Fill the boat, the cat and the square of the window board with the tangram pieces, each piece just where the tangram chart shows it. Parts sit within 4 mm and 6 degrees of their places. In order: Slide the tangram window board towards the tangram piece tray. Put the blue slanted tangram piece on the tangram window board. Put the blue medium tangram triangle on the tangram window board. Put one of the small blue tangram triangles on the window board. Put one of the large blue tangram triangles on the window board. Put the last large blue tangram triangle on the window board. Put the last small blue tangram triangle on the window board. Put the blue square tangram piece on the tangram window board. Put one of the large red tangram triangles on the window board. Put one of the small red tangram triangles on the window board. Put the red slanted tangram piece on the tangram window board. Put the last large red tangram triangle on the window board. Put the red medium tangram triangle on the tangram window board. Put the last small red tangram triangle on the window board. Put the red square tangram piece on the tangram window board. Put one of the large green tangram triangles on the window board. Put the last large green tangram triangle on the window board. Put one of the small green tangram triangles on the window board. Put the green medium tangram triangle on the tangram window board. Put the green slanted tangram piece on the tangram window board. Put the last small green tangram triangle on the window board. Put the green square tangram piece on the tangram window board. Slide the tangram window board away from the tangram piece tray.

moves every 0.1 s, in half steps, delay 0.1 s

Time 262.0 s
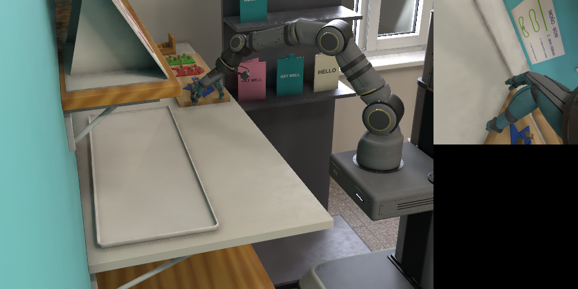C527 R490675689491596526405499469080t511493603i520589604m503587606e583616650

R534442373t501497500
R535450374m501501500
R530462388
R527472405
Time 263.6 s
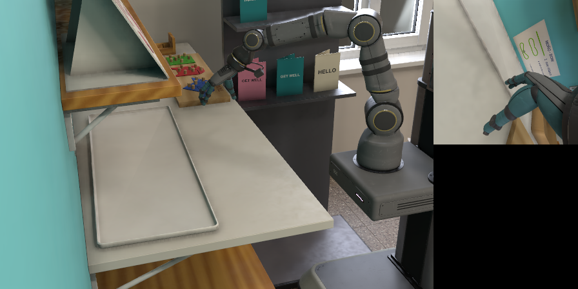C527 R498664658491596526405500469080t513489603i520589604m506590605e601605635

done
